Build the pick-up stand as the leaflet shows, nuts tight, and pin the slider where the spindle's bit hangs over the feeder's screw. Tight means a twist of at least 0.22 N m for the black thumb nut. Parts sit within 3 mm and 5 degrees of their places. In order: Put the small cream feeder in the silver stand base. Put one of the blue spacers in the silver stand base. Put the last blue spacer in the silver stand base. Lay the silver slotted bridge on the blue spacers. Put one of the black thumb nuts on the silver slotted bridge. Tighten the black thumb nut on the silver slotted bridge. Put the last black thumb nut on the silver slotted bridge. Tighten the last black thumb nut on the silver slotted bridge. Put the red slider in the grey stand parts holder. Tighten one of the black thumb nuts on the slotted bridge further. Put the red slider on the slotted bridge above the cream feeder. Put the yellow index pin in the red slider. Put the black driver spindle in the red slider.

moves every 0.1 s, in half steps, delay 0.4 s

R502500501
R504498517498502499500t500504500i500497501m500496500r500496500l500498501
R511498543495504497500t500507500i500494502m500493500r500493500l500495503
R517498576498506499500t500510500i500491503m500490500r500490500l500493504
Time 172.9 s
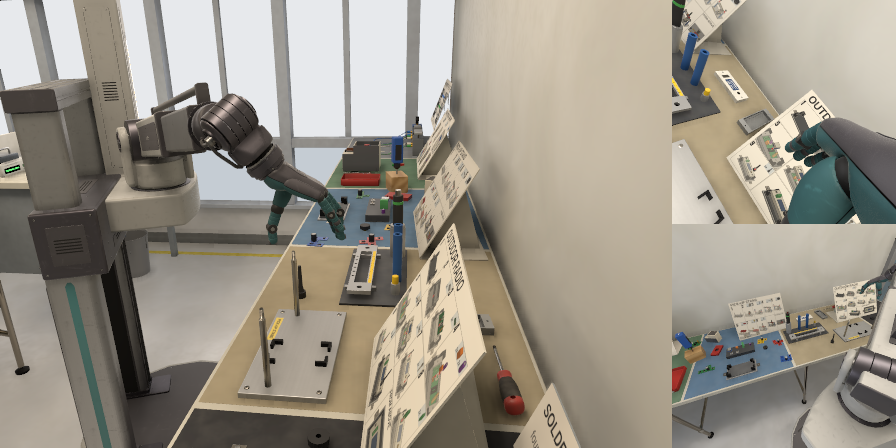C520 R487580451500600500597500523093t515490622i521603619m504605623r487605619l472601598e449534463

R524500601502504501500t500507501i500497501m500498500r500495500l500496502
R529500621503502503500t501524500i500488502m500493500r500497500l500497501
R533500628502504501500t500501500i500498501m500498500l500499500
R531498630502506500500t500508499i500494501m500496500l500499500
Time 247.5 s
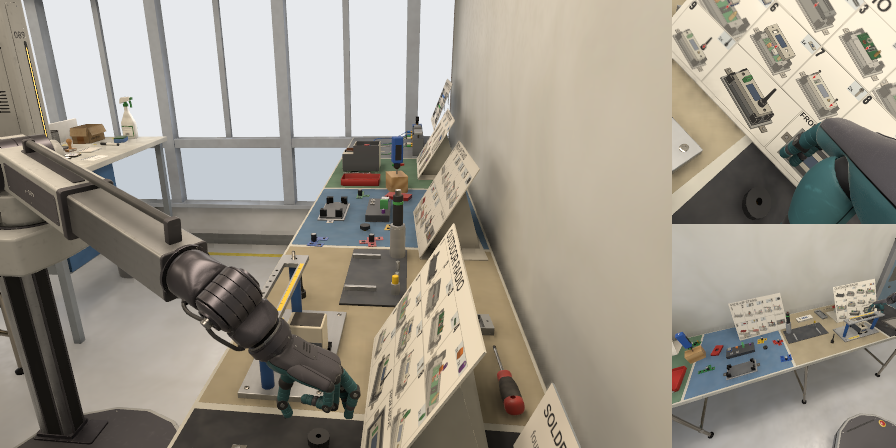C520 R492632402500600501600500503077t515502622i524593622m506593623r491531578l482532571e446580413

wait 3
Rt500499500i499501500m500497500
Rt500496500i497504499m499481497
Rt500492500i494508498m498461486
Rt500490500i494509497m499454473
Ri495506498m501467473
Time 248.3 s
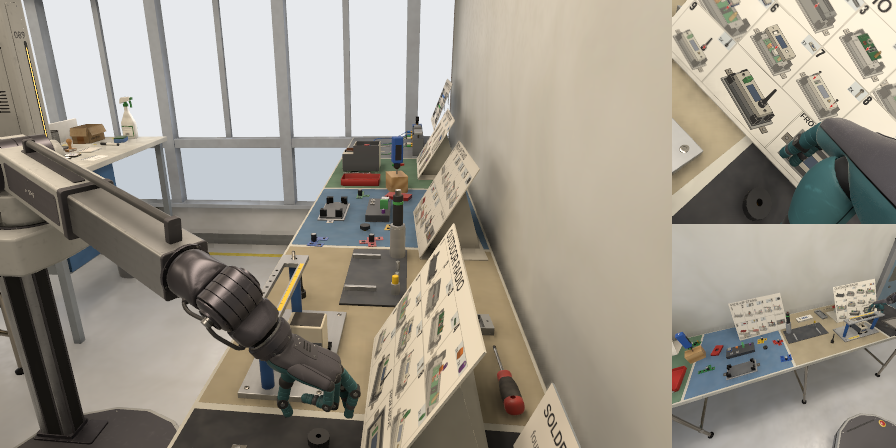C520 R492632402500600501600500503077t515502622i524593622m506593623r491531578l482532571e446580413

Rm501485483
Rm501494492
Rm501496493
Ri500499500
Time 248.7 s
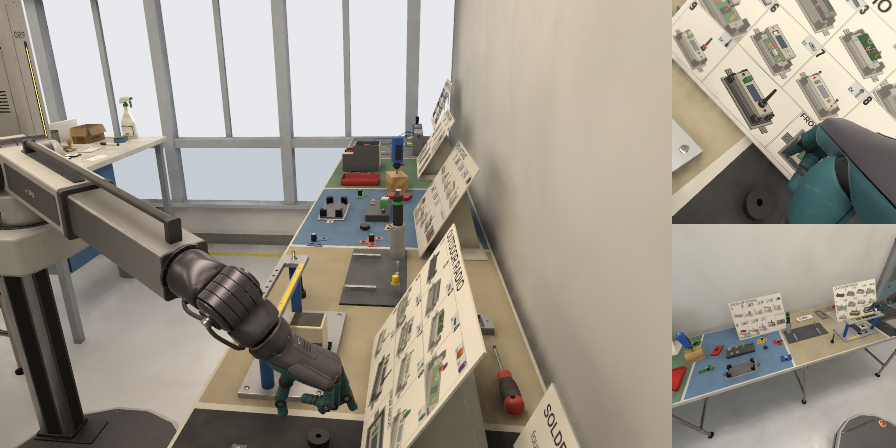C520 R492632402500600501600500503066t515491622i517603619m505541596r491531578l482532571e446580413

R502516499t500504499i500496501
R500534497t500508500i500493502
R501550494t500510500i499491503m500500499
R499556496t500510500i499494502
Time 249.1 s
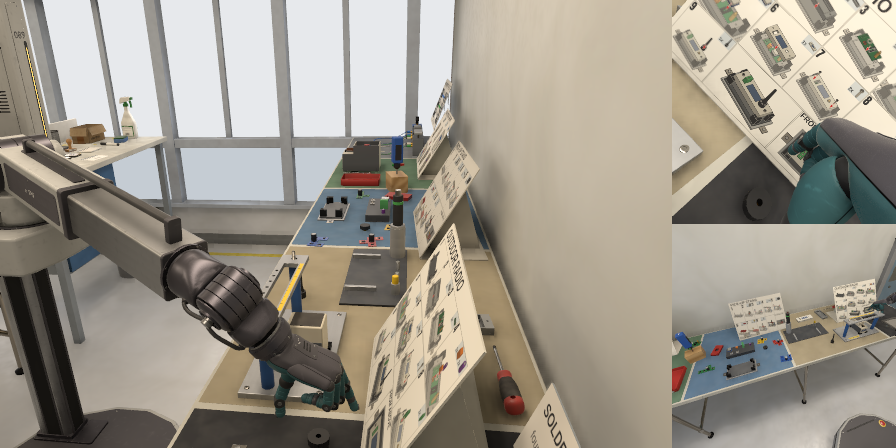C520 R492633402500600501600500503064t515491622i516602619m507537588r491531578l482532571e446580413

R500546497t500511500i500494501
R500530500t500511500i500493501
R501514502497500500500t500509500i500491501
Rt500507500i500492501
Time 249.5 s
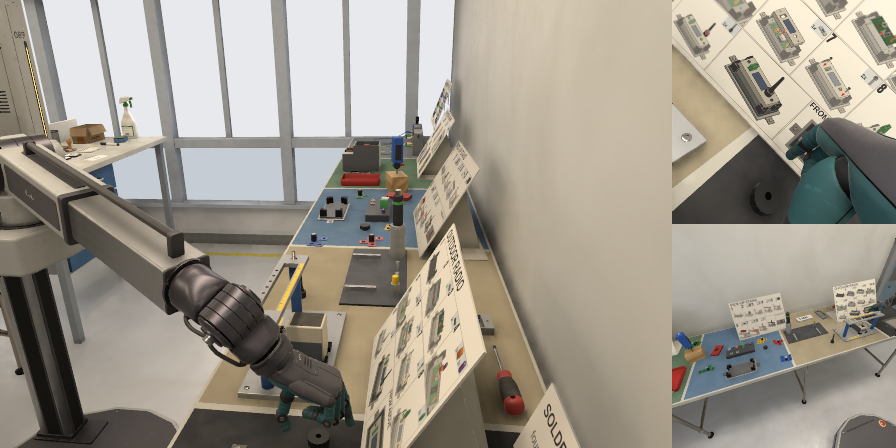C520 R492641401500600501600500503049t515501622i515594621m507536587r491531578l482532571e446588412

Rt500505500i500492501
Rt500504500i500492501
Rt500504500i500495500
Rt500505500i500499500
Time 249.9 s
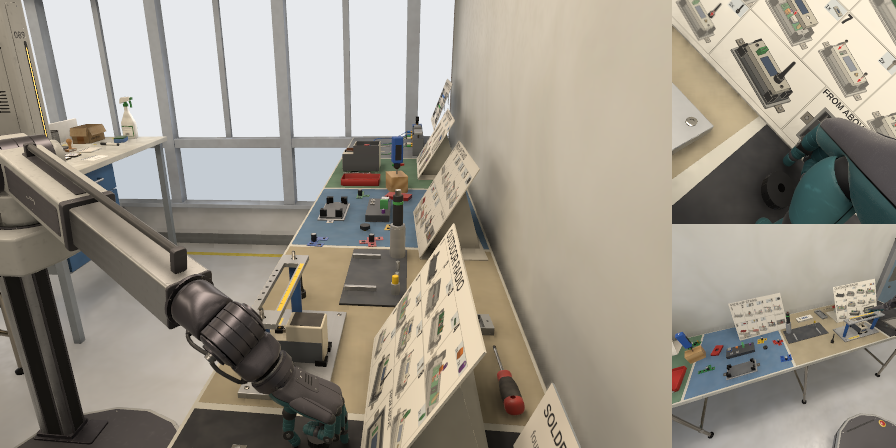C520 R492646401500600500600500503033t515513622i515584623m507536587r491531578l482532571e446591413

Rt499500500i500498500
Rt500500499i500497500
Rt500501500
Rt500503500i500497500
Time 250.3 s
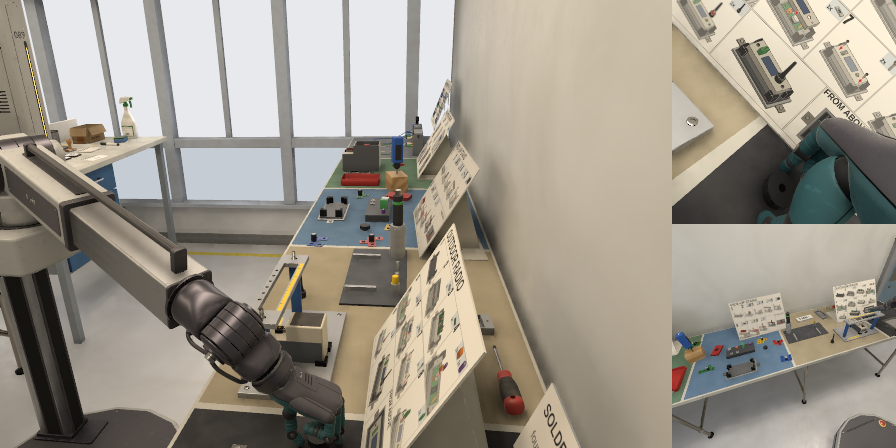C520 R492646401500600500600500503024t515518622i515577623m507536587r491531578l482532571e446591413

Rt500504500i500495500
Rt500505500i500492500
Rt500504500i500490499
Rt500504500
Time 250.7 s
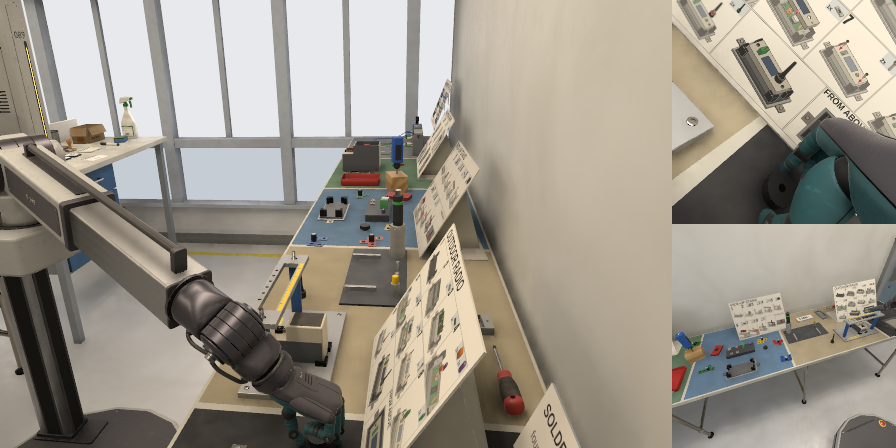C520 R492646401500600500600500503021t515520622i515574623m507536587r491531578l482532571e446591413

Rt500502500i500498500
Rt501508498i501495499m500499498r500500498l501500499
Rt501513496i501490498m500498496r500499496l502499496
Rt501513496i502488497m500498496
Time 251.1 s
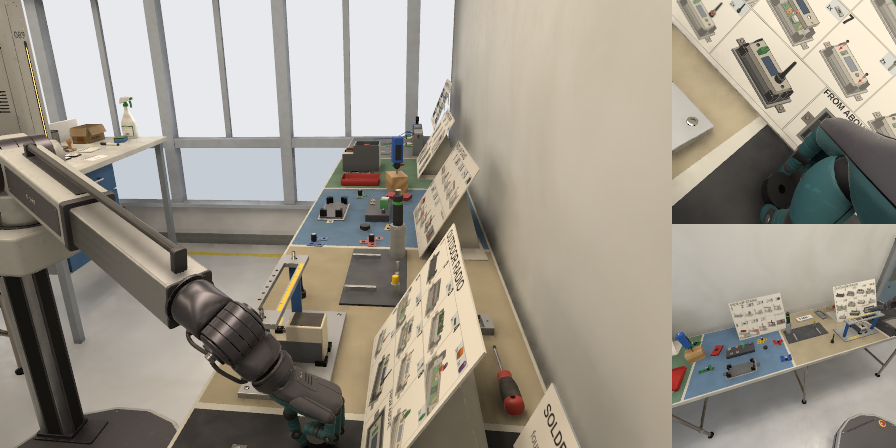C520 R492646401500600500600500503014t515522622i515566623m507536587r491531578l482532571e446591413

Ri502487498m500498496r500499496l502499496
Rm500498496r500499496l502499496
Rm500499496r500499496l501499496
Rm500499496r500499496l501499496
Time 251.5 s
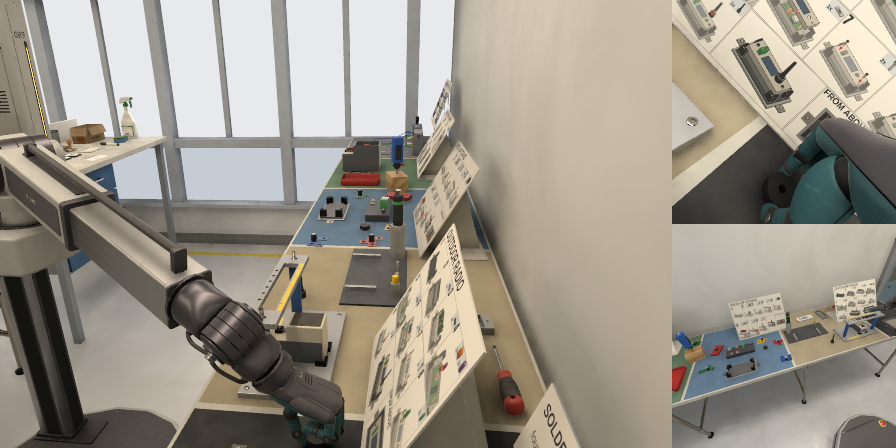C520 R492646401500600500600500503011t515525622i515566623m507535583r492531576l483531567e446591413

Rt501512497i501489498m500499496r500499496
Rm500499496r500499496l501500498
R502498499m500499496r500499496
R501480502m500499496r500499496l500501499
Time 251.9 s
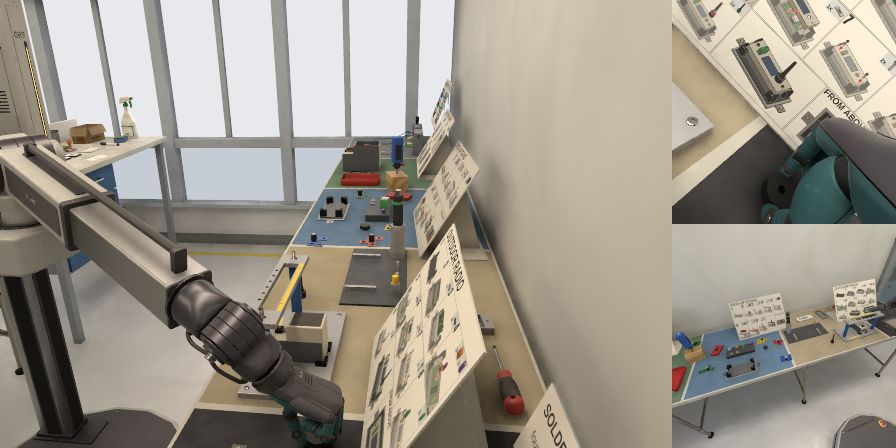C520 R492646401500600500600500503011t515523622i516565623m507533578r492529572l484530562e446591413

R503456505500498500500
R509428520500488500500m500500497r500500496l500501499
R515408538501478502500
R514400554501472502500
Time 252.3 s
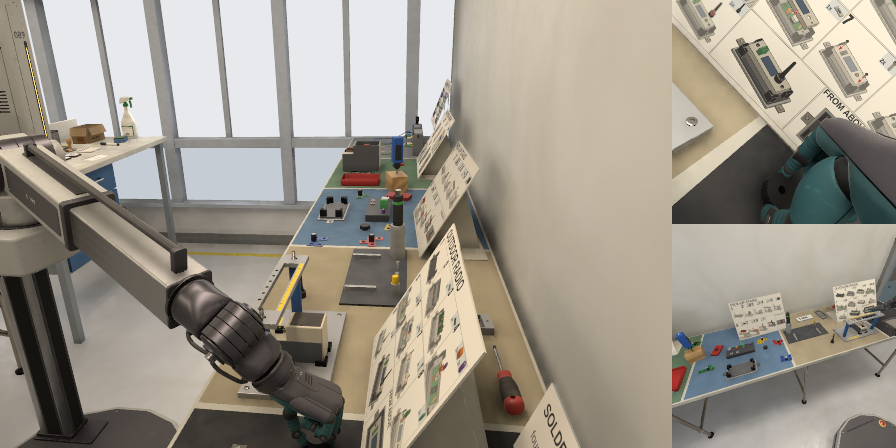C520 R492643401500600500600500503010t515523622i515565623m507532573r492528568l484530559e446590413

R506402564500470500500
R484404568502468499500
R458408569503468500500
R436416565503470500500
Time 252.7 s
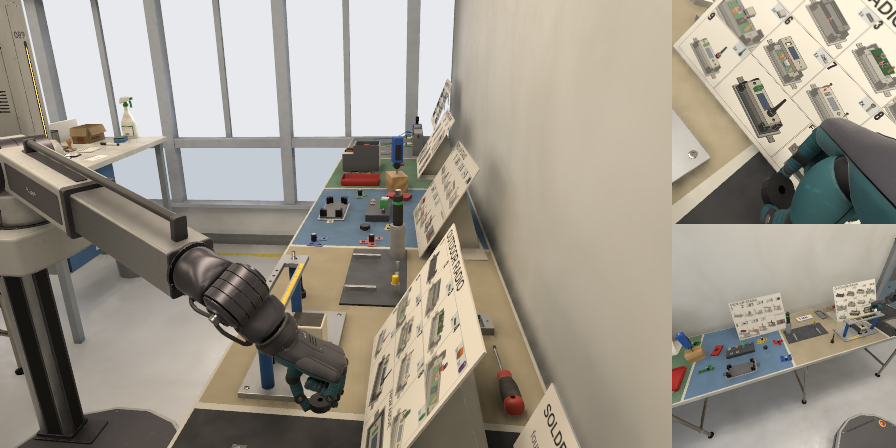C520 R494624410500600499598500519010t515523622i515565623m507532571r492528566l483531557e448575416

R423424564501474502500
R418438558501476502500
R422454553503480500500
R440484540503484500500
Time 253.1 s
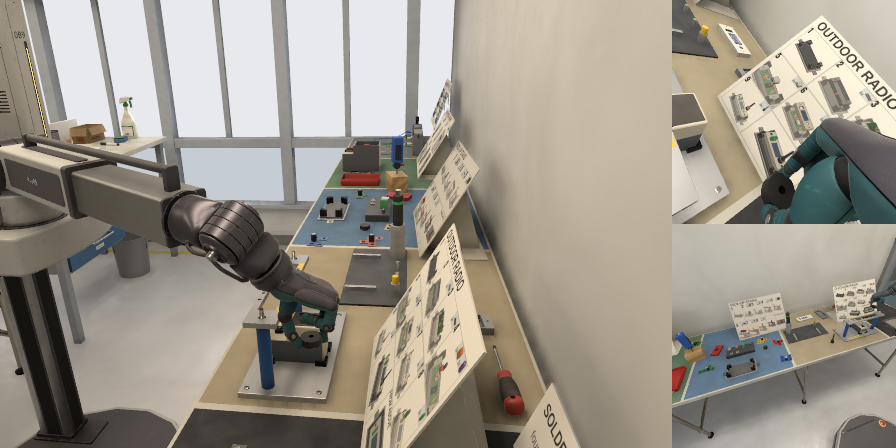C520 R487608422500600499593500538010t515523622i515564623m507532571r492528566l483531557e443558424

R461512525501488502500
R482520513
R493510505
hold
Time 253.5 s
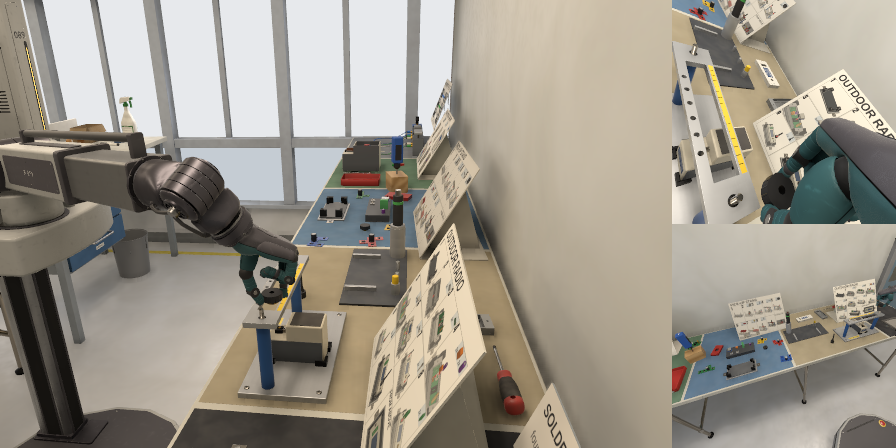C520 R471598433501600500586499551010t515523622i515564623m507532571r492528566l483531557e430550432

R502500499501500502500
hold
R501502502
R500504503
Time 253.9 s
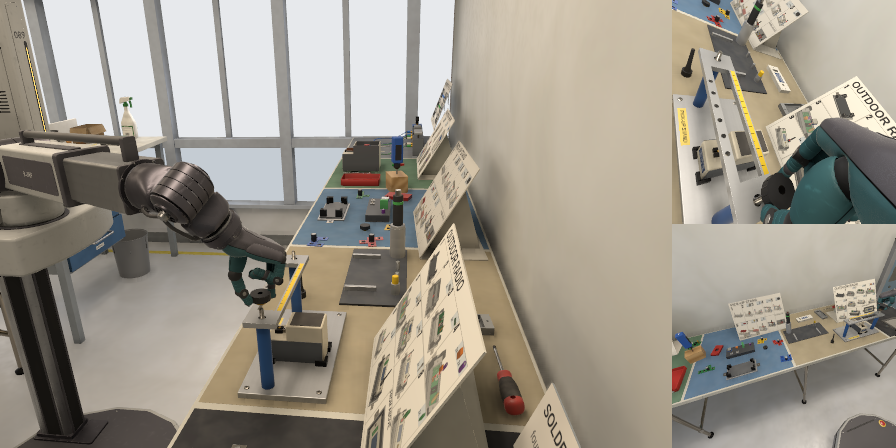C520 R469601435500600500585500553010t515523622i515564623m507532571r492528566l483531557e428552433

R500506503
R500508500
R502510499
R502510499
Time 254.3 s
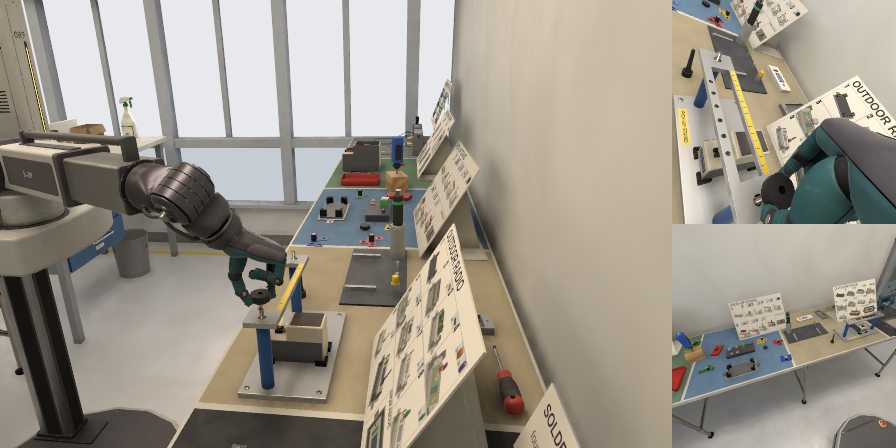C520 R469601435500600500585500553010t515523622i515564623m507532571r492528566l483531557e428553433

R501510502
R501510502
R502510499
R502510499
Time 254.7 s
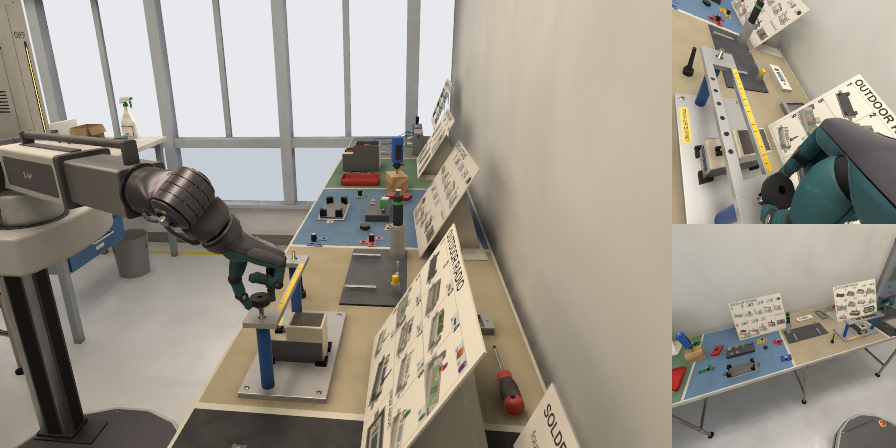C520 R468603435500600500585500553010t515523622i515564623m507532571r492528566l483531557e428554433

R500510500
R501510502
R501510502
R503510500
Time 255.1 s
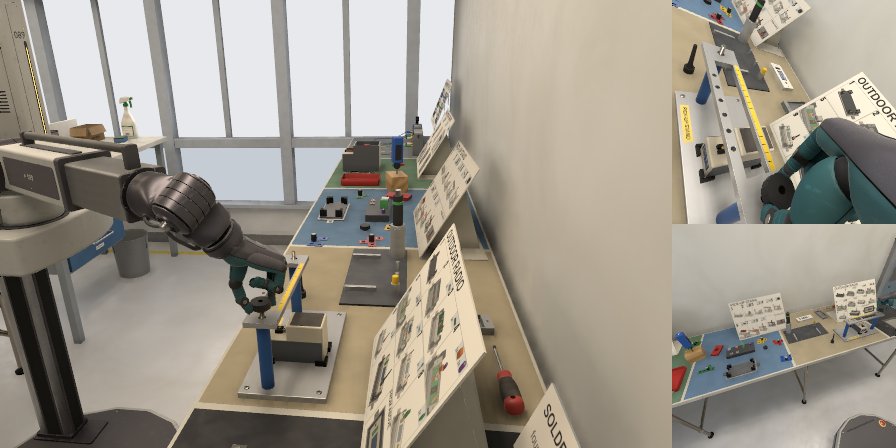C520 R468605435500600500585500553010t515523622i515564623m507532571r492528566l483531557e428556433

R500506500
R500500500
hold
hold
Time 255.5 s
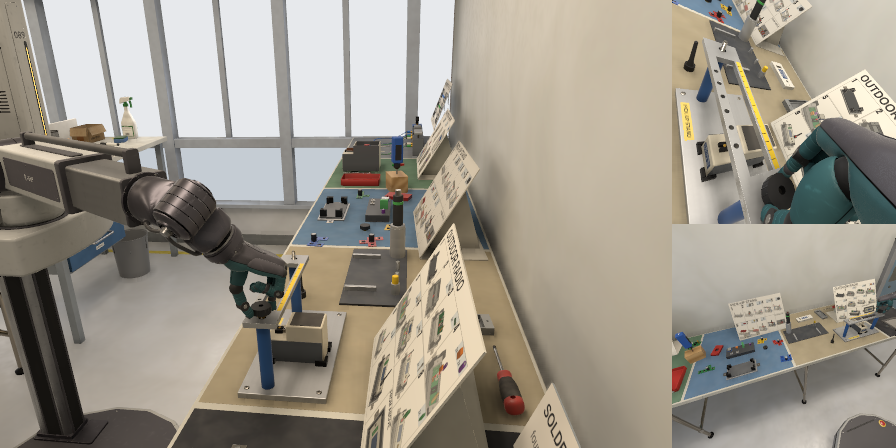C520 R469607435500600500585500553010t515523622i515564623m507532571r492528566l483531557e428558433

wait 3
R502500499501544502500t502514497m500501499r500501498l500501500
R502502499501588502500t502515496i502488497
R502502499498608501500m500500499r500501497
R500502497497612500500l501500500
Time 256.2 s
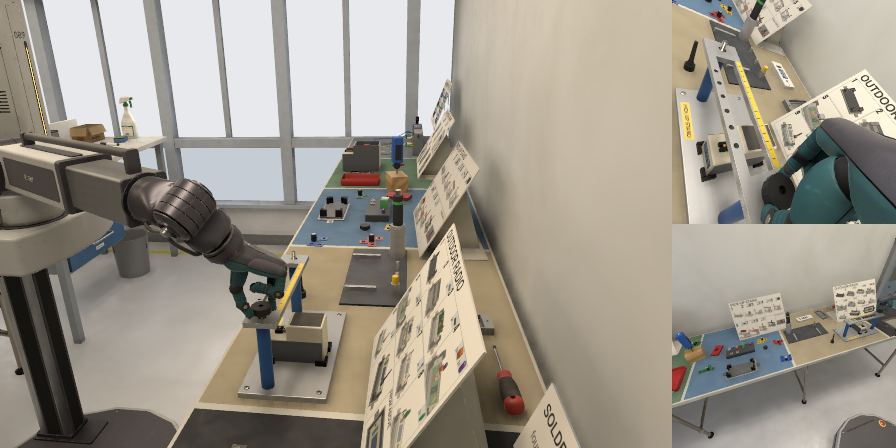C520 R468607435500600500585500553010t515523622i515564623m507532571r492528566l483531557e428558433

R502500499497612500500t503514497
R502500499497610500500
R502502499496610501500
R502502499496610501500
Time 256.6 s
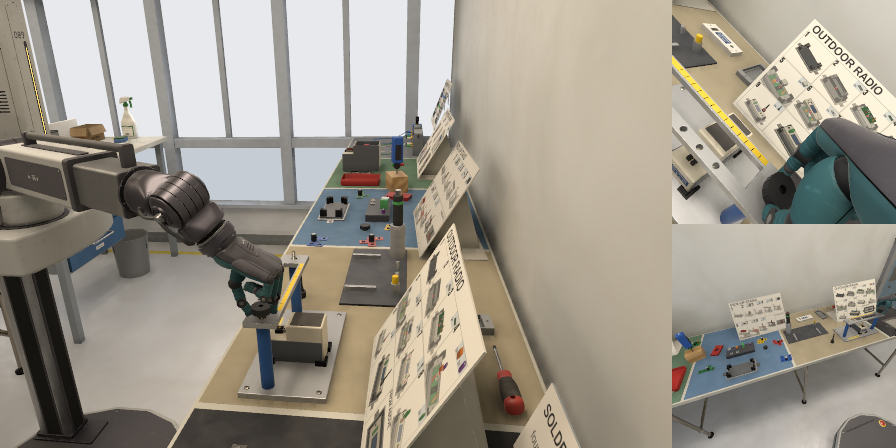C520 R468607434499600501599501486010t514524621i516565623m507533570r492529564l483531557e421557449

R502500499497612502500
R500502497498612501500
R500502497497612502500
R500502497497610502500
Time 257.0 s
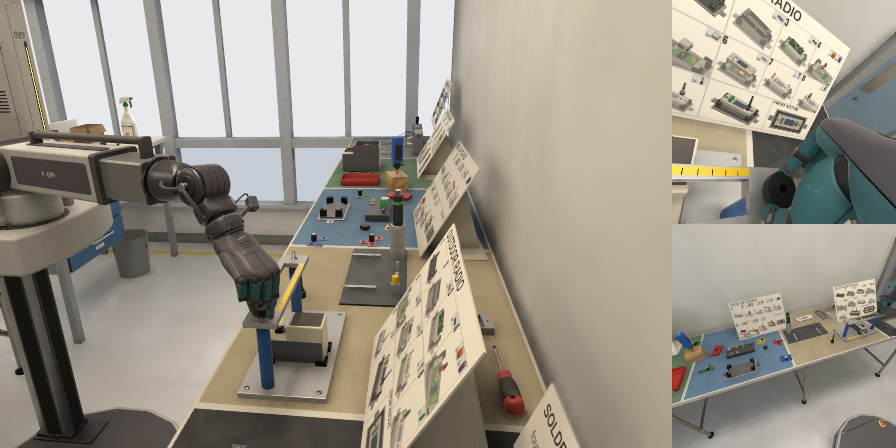C520 R468607434500600501559501419009t514525622i516566623m507532570r492529564l483531556e427557465

R502502499500612503500
R500502500500612503500t504513496
R500502500500612503500
R500502500500604503500t503510497i501490498
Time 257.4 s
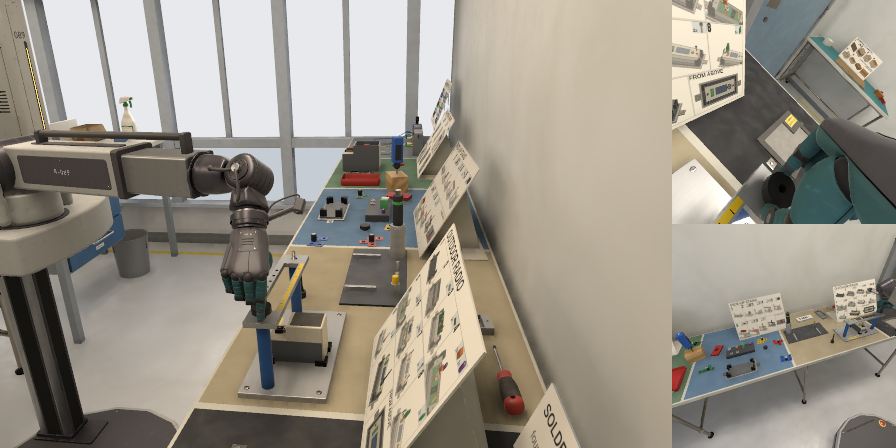C520 R468607434501600501484501401010t514524622i516566623m507532570r492529564l483531556e445558471

R502500499501564504500t500503500i500497500r500500499
R502500499502514503500t499500500i500501500r500499500
R502502499501456502500t500499500r499500500
R504502499500414500500i500501500r500501500
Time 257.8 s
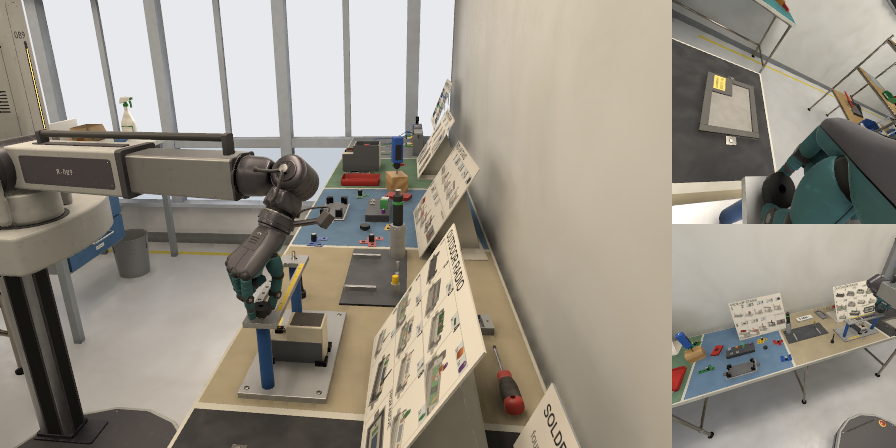C520 R467607434501600500419501442010t515524621i516566623m507532570r492529564l483531556e464558463

R504500502500392500500t500499500r500500499
R504498502502388499500t499497500i500502500r500500499
R501498502502388499500t499494500i500506500m500500504r500500503l500499503
R501500502500388497500t500496500i500508499m500501507r499501506l499500505
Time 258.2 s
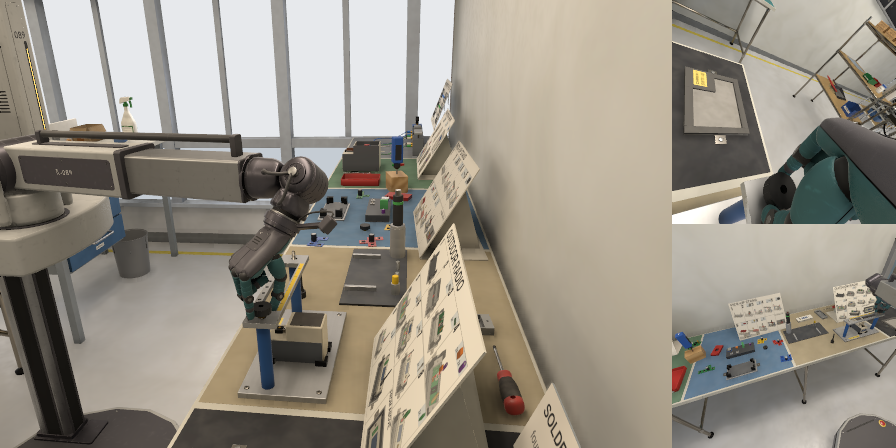C520 R468607434500600501433500426013t514522622i515568623m507532570r492529564l483531556e461558466

R501500502500388497500t501498500i500506500m500500509l499501509
R500500500500388497500t501500500m500502510l500500506
R500500500499388496500m500502505r500501503l501500506
R500500500499388496500m500501503r500501503l500500505
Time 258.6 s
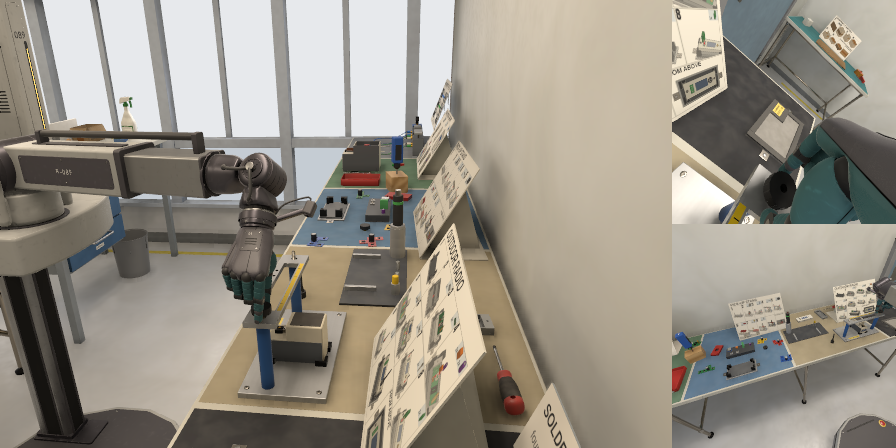C520 R468607434499600502507502400020t514518622i515574623m507532573r492529567l483531559e440558471

R502498499502388496500m499501503r499501503
R502498499502388496500r499501503
R502498499502388496500m500501503l501501502
R502500499503388498500t500501500i499496500m500502503r500500503l501502503
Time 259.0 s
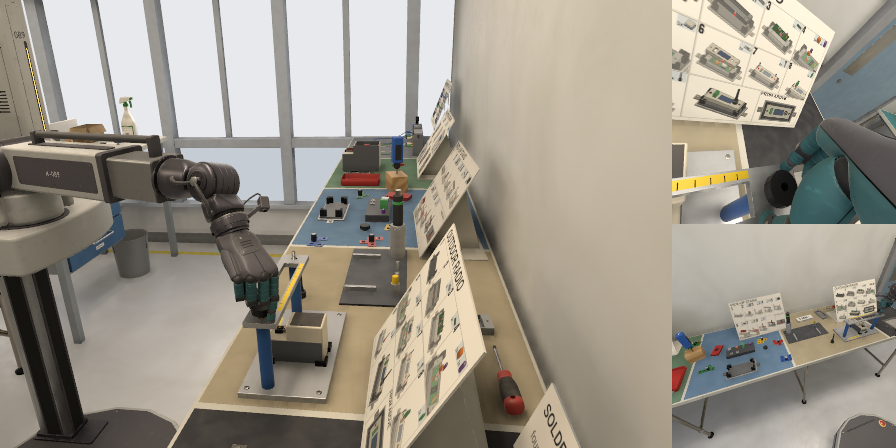C520 R468607435498600500576502436023t515518622i515577623m507534582r492531573l482531566e424558462

R503500498503388498500t500505500i499492500
R503500498503394498500t501508500i500491499
R502498499503432498500t501510500i501491499
R502498499503474500500t500510500
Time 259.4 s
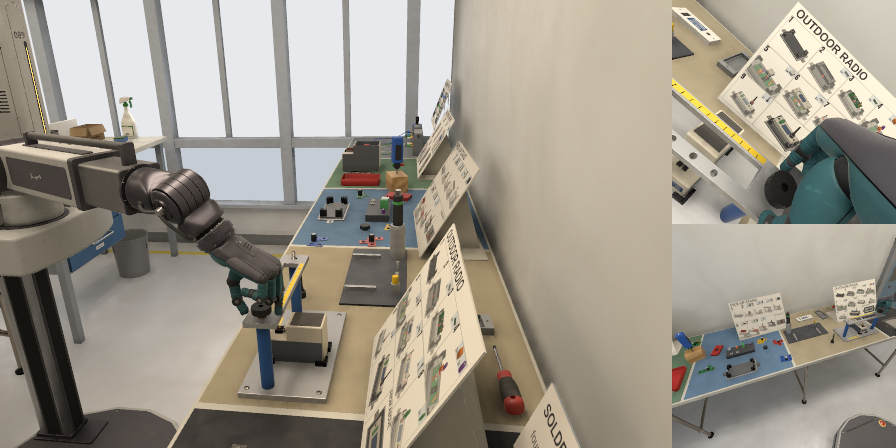C520 R468607435499600499599501510023t515518622i515576623m506535586r491532577l482532569e422558444

Rt500500499i501498500r500500499
Rt500504498i501492499m500499497r500499496l501499498
R503500500502508499500t501509496i502487497m500498496l501499496
R500500500500544500500t500511497m500498496r500499496l502499496
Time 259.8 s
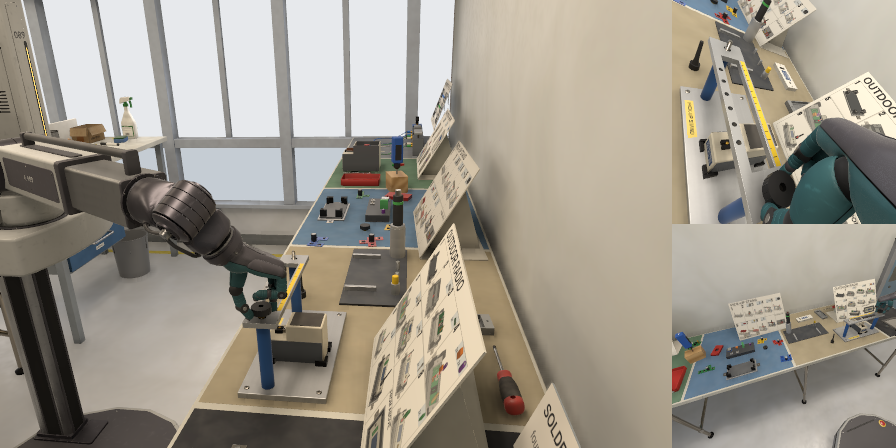C520 R468607435500600500582500557012t516525622i515568623m506537587r491531579l482532571e428558432

R500500500500586503500t501513497i502487498m500498496r500499496l502500496
R500500500498608501500m500498496r500499496l502500496
R500500500497612500500t503512497m500499496r500499496l501499496
R500500500497612500500i501487497m501499496r500499496l501499496
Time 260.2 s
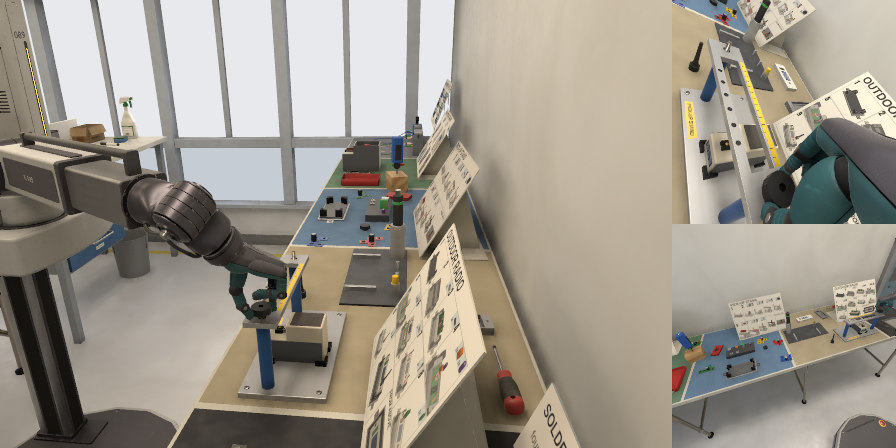C520 R468607435499600500592500539011t514525621i516567622m506535583r492530575l483531566e426558434

R500500500498612501500m501499496r500499496l500499496
R500500500498612501500m500499496r500499496
R501500502496614501500t503511497m500499496r500499496l500500498
R501500502496614501500m500499496r500500496l501501498
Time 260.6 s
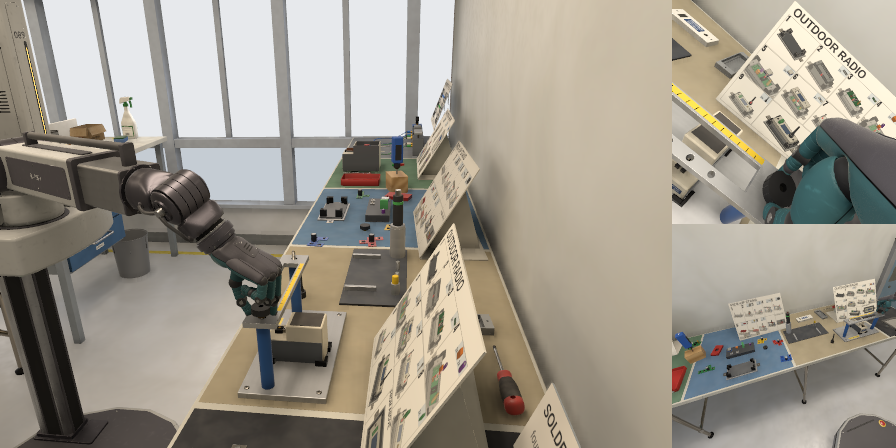C520 R468607434499600501592501461009t514526621i516567623m507533578r492529570l484530561e421558453

R503500500497614502500
R502500499497614502500m500500497r500500497
R503500500498612504500
R503500500500612503500
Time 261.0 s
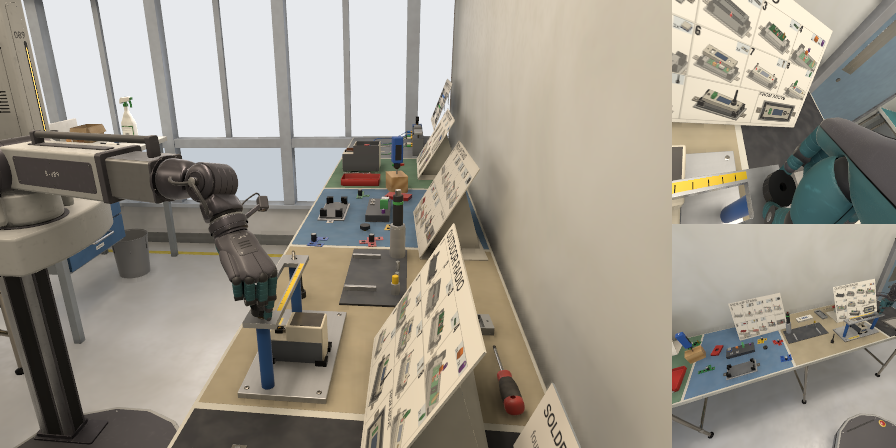C520 R468607434500600502544501410009t514526621i515567623m507532573r492528567l483530558e430558468

R503500500500608503500
R503500500500584503500
R503500500500556503500
R503500500500540503500
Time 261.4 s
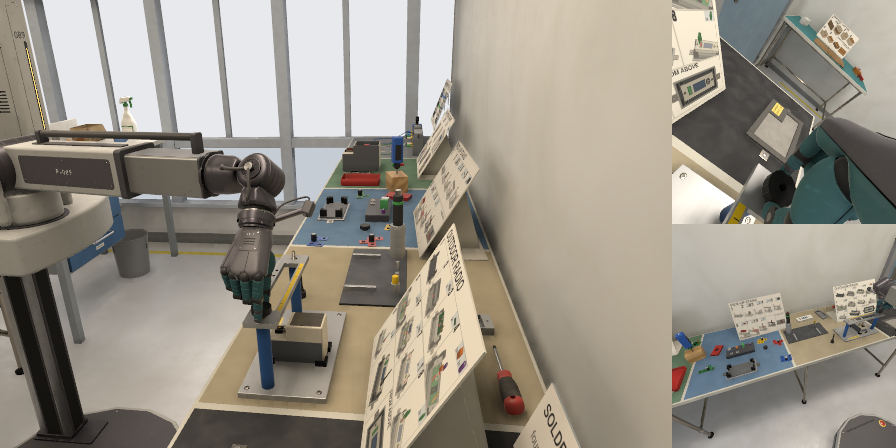C520 R468607434501600501465501406009t515526621i515567623m507532571r492528565l484531557e450558470

R503500500501538502500
R503500500501538502500
R502500499500486500500
hold
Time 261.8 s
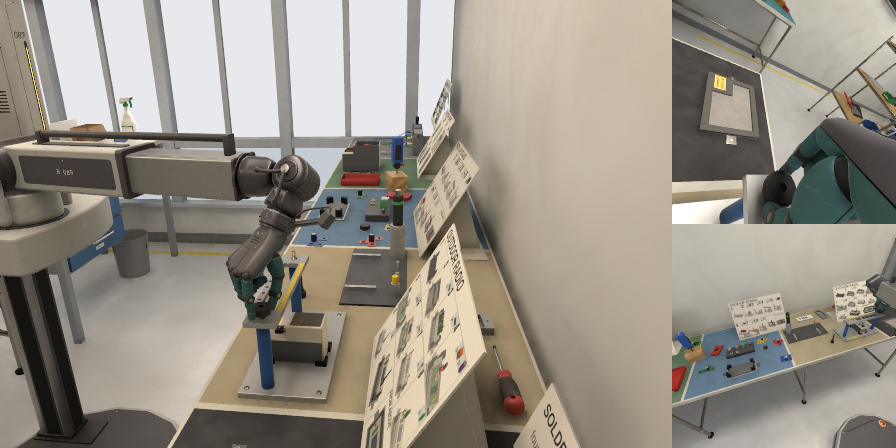C520 R468607434500600500426500432009t515526621i515567623m507532571r492528565l484531557e462558465

Rt504511497r500501498
hold
hold
R503500500500526500500
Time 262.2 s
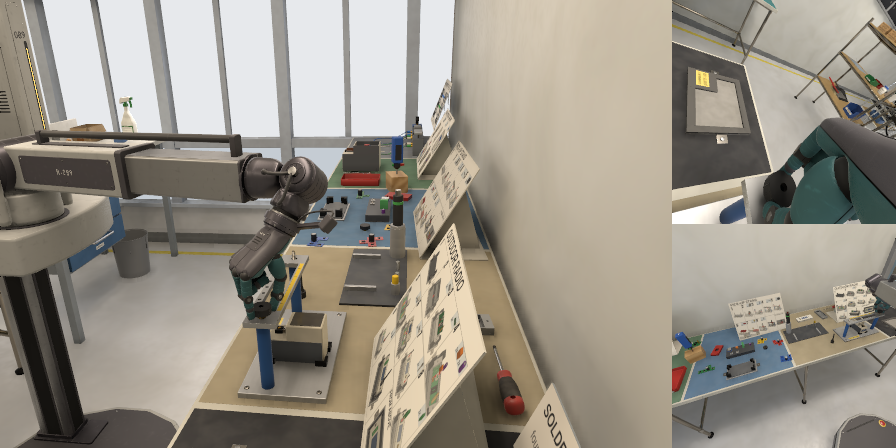C520 R467607434500600500426500433009t516526621i515567623m507532571r492528565l484531557e462558465

R502500499500546500500t501508498i501490498
R502500499500534500500t500503499i500496499r500500499
R502500499500504500500t501500500i500501500r500499500l501500500
R502500499500456500500t501499500r499500500l499500500
R502500499500414500500t501499500r500501500l499500500
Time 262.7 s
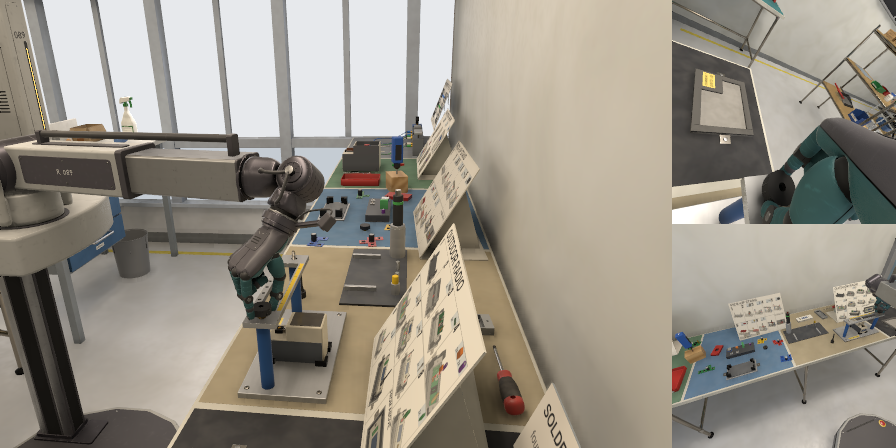C520 R467607435500600500419500442009t516526621i515567623m507532571r492529565l484531556e466558462

R500500500500392500500t500499500i500501500r500501500l500500501
R500500500498388501500t500497500i500502500l501500500
R500500500498388501500t499494500i500506500m500500503r500500503l500500502
R500500500499388498500t499495500i500506500m500501507r500499506l500500509
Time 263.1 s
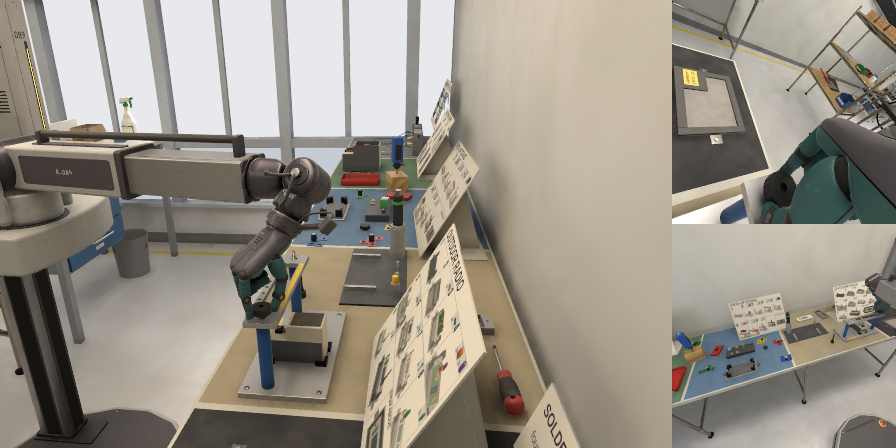C520 R468607434501600500426500433011t516524622i515569623m507532571r492529565l483531556e460558466

R501498502500388497500m500500509r499500506l500500506
R500498500500388497500i500502500m499503510r499500505l499501509
R500500500500388497500r499501503
R502500499500388497500m500502504r500501503l500501506
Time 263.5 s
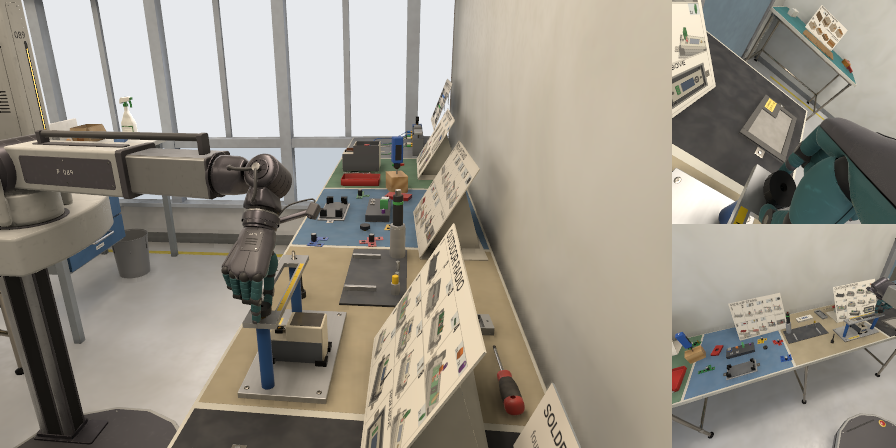C520 R468607434499600500507500400020t516519622i515575623m507532574r492529568l483531560e440558471

R502500499500390497500m500501503r500501503
R500500497500390497500m500501503r500501502
R500500497502388499500r500501501l500501502
R502498499502388499500t500501500i500498500m500501502r500501501
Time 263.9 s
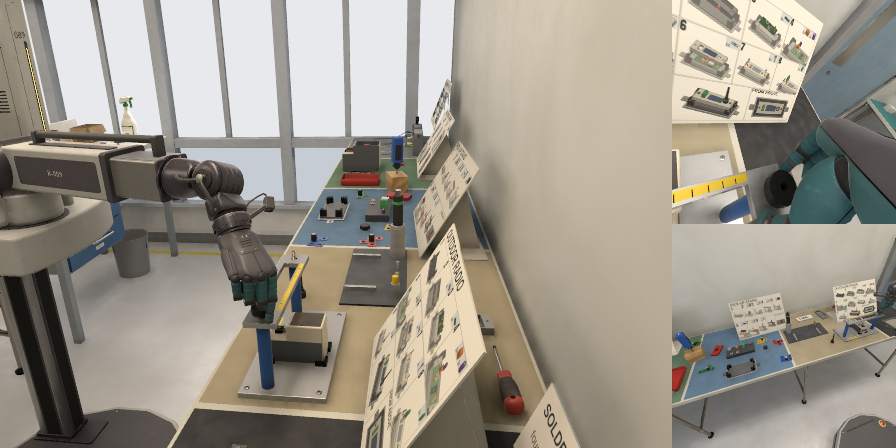C520 R468607435499600500570501429023t516518622i515577623m506535583r491530575l482531567e423558462

R502498499503388498500t500505500i500495500
R502500499504394499500t500508500i500492500
R502500499504432499500t499510501i500490500
R502500499503474500500t499510500i500491499
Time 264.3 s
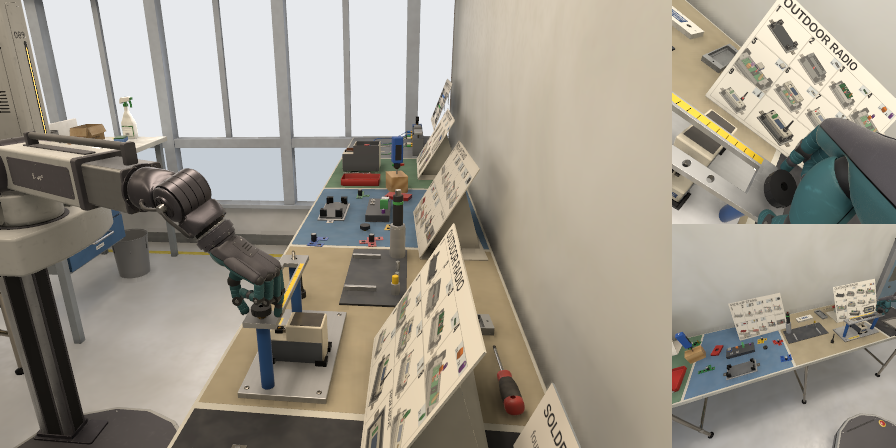C520 R468607435499600498600501500023t516518622i515577623m507535586r492531578l482532570e421558444

Rt500499500i500499500
Rt500503498i501495499m500500499r500499498l501500500
R503500500500506500500t501508497i502489498m500498496r500499496l501499497
R500500500500544500500t501513496i502486497l502499496
